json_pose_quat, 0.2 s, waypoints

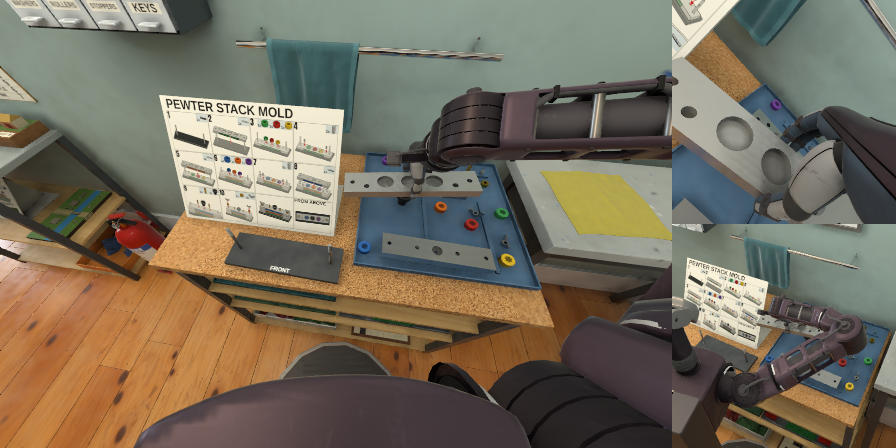R 447 -170 187, -1 -5 -100, 100 -9 0, 50, tips 13 9 105, 20 71 105, 5 71 105, -9 35 47, -18 35 43. Base. Camera 123 -7 511, 57 -2 -82, -3 -100 0
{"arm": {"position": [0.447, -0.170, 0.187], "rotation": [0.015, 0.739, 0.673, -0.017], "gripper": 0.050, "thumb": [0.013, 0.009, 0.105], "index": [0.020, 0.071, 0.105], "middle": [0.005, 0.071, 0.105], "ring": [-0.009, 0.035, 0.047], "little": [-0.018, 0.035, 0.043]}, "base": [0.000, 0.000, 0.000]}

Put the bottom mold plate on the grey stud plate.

{"arm": {"position": [0.448, -0.169, 0.188], "gripper": 0.036, "thumb": [0.015, 0.036, 0.099], "index": [0.019, 0.056, 0.103], "middle": [0.005, 0.057, 0.103], "little": [-0.018, 0.034, 0.043]}, "base": [0.000, 0.008, 0.098]}
